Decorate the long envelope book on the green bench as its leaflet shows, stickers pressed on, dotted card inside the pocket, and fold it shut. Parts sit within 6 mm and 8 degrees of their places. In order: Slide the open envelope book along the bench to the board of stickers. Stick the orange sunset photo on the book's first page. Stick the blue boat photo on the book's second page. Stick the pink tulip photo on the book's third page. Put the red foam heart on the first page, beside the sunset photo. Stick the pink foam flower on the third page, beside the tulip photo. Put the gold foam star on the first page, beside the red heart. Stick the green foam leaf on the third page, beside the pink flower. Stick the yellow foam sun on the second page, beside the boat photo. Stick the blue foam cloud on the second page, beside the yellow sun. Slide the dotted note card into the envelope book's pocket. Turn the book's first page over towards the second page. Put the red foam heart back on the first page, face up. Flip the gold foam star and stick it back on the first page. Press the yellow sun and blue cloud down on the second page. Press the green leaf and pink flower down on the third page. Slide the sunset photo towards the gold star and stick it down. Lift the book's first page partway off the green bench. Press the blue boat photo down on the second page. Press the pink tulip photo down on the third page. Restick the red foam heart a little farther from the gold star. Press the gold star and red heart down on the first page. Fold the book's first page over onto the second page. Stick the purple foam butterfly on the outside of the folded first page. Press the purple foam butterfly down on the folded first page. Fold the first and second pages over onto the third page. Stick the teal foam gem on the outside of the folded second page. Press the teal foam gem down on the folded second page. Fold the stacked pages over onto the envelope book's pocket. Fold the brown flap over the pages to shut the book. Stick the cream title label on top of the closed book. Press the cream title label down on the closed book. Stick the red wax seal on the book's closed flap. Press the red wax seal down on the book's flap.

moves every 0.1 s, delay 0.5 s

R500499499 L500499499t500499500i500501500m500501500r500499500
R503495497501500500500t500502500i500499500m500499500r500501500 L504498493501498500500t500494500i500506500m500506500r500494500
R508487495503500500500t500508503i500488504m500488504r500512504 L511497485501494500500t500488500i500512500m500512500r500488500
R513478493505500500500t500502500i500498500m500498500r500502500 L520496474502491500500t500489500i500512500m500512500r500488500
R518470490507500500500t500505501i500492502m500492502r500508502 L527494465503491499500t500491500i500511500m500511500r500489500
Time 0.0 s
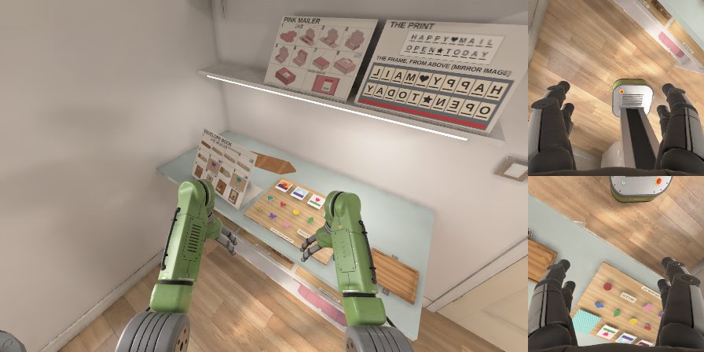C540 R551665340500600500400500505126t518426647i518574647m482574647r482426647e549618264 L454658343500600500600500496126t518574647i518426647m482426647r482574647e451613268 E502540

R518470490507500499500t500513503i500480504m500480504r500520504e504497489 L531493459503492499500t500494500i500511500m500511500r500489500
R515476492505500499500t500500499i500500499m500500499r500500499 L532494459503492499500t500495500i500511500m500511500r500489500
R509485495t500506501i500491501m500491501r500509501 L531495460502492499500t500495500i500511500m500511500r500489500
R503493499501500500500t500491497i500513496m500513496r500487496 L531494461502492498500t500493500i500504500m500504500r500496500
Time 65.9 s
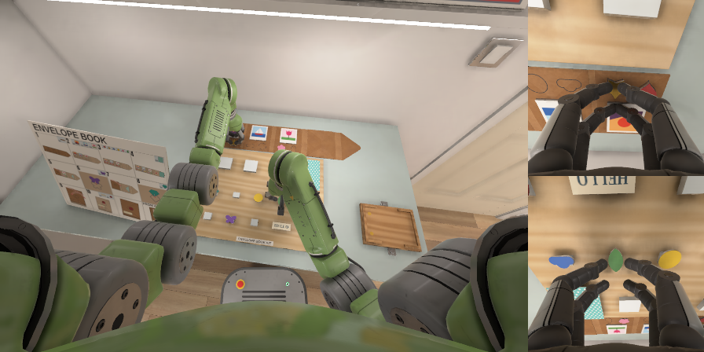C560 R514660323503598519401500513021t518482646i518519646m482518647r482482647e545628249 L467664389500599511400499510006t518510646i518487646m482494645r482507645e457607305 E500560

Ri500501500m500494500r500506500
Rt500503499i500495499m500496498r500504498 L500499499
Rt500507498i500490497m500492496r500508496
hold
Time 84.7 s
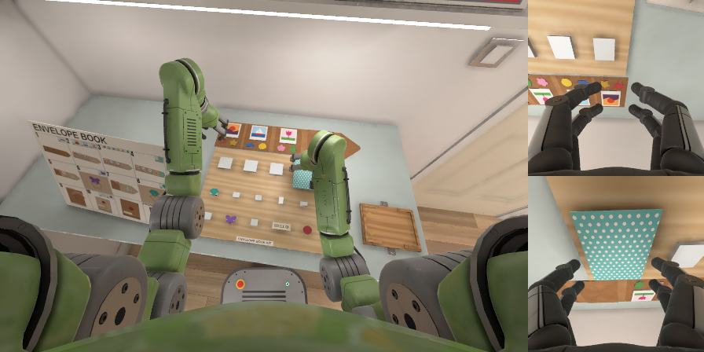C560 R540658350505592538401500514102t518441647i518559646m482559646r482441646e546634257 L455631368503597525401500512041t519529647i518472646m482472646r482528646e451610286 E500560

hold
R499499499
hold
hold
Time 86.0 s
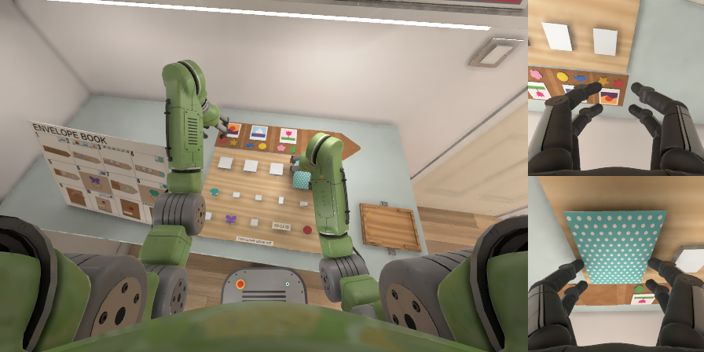C560 R539659350505592538401500513087t518449647i518552646m482552646r482449646e546634257 L455634373504596527400503505041t519529647i518472646m482472646r482528646e450611288 E500560

R501501499 L500523529505485495500
L500523522504488496500
Ri500490500m500500499r500500499 L500525513504493498500
Rt500504500i500492500m500502500r500498500 L500527505502497499500
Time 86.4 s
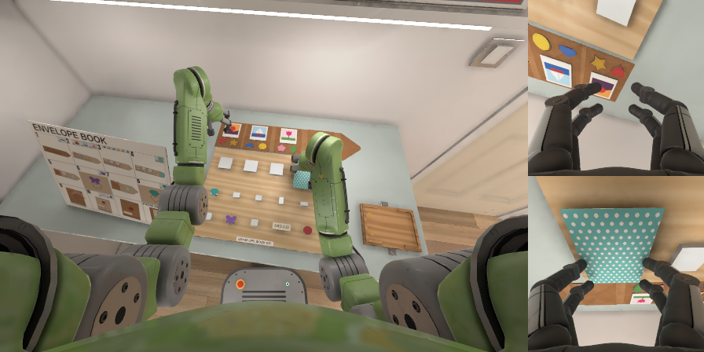C560 R539659350505592538401500513077t518452647i518545646m482542646r482459646e546634257 L454644388503594533403510480041t519529647i518472646m482472646r482528646e451615295 E500560

Rt500503500i500494500m500504500r500496500 L500524501
R501500499t500502500m500505500r500495500 L501517499501500500500
Rm500503500r500497500 L501509498
R501499499t500504500i500491500m500499500r500501500 L501506498
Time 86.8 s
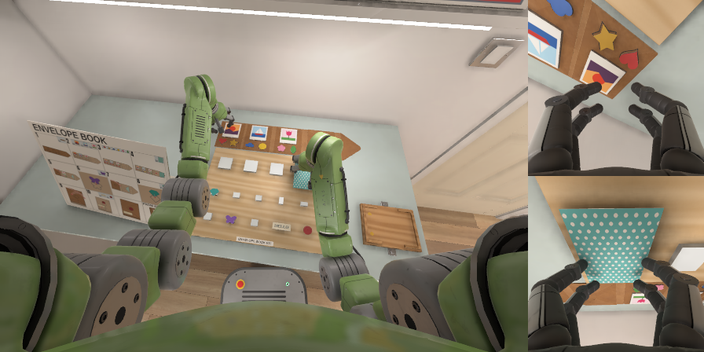C560 R539659350505592538401500513076t518452647i518544646m482534646r482466646e546634257 L454656400502592539409518462041t519529647i518472646m482472646r482528646e451616300 E500560

R500498500t500506500i500489499m500496500r500504500 Lt500501501
R500495501
R502486502m500497500r500503500
R507479506
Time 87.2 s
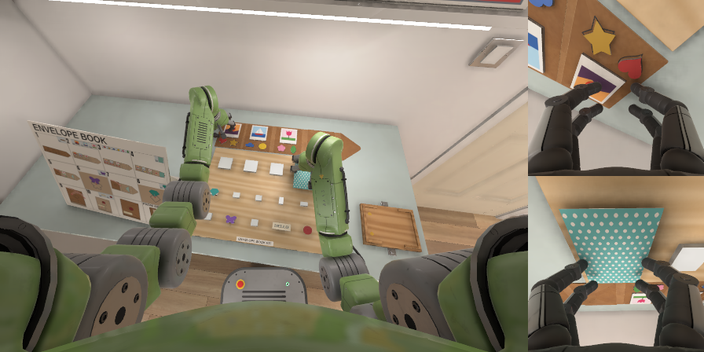C560 R539659351505592538401500513076t518452647i518544647m482538646r482462646e546634257 L454662400502592540410519461040t519527646i518472646m482472646r482528646e451617300 E500560

R521483517t500505500i500491499m500501500r500499500
R535492529t500504500i500492500m500502500r500498500 Lt500502501
R543498534i500493500m500503500r500497500
R544499535t500503500i500494500m500503500r500497500
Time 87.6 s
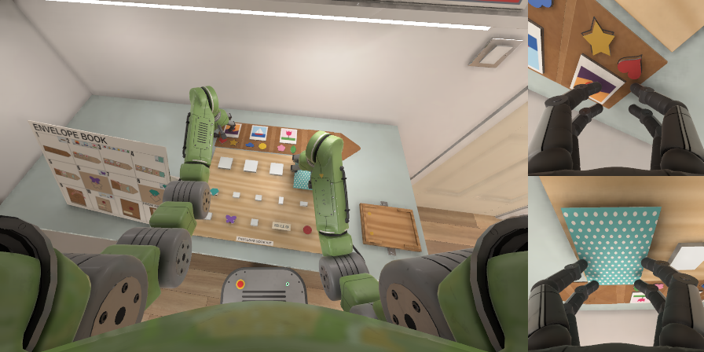C560 R539658351505592538401500513076t518452647i518544647m482536646r482465646e546634258 L454662401502592539410518461039t518527646i518472646m482472646r482528646e451617300 E500560

R544499535t500504500i500493499m500501500r500499500
R544499535t500506500i500490499m500498500r500502500
R543499535m500497500r500503500
R542500534m500497500 Lt500502502
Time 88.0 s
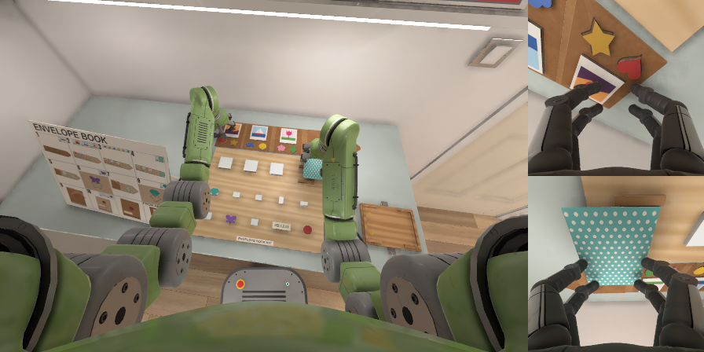C560 R550652360505592538401500513076t518452647i518544647m482536646r482465646e547631266 L454662401502592539410518461039t518527646i518472646m482472646r482528646e451617300 E500560

R537505530
R529511523m500500499
R516517513t500505500i500492500m500502500r500499500
R506520505t500504500i500493500m500503500r500497500
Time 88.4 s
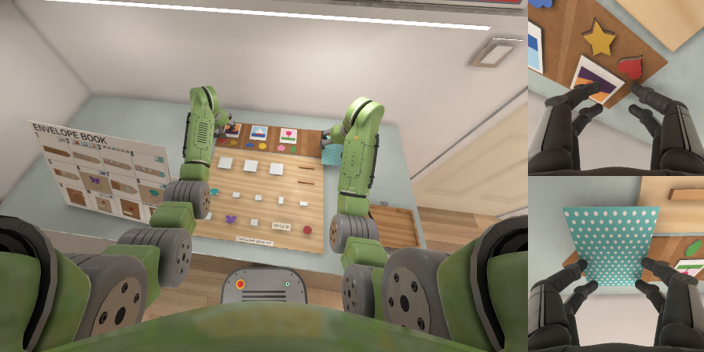C560 R569652375504593538401500513076t518452647i518544647m482537646r482464646e553626280 L454662401501592539410518461040t518528646i518472646m482472646r482528646e451617300 E500560

R500515501i500494500m500503501
hold
Rt500505500i500491499m500499500r500501500
Rt500506500i500490499m500497500r500503500 Lt501502500
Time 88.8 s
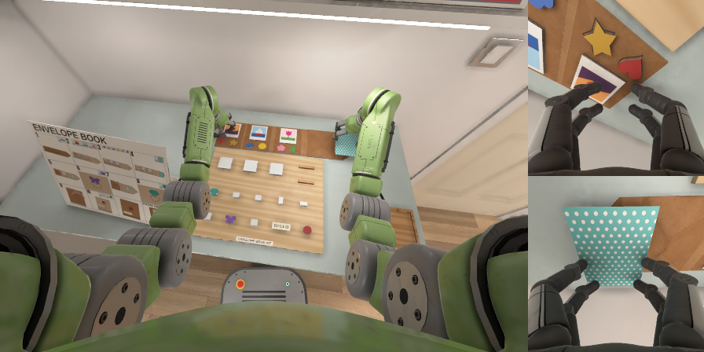C560 R583656386504593538401499513076t518452647i518544647m482535646r482466646e561621292 L454662400501592539410518461040t518528647i518472646m482472646r482528646e450617300 E500560

hold
Rm500497500
Rm500499500
Rt500505500i500492499m500501500r500499500
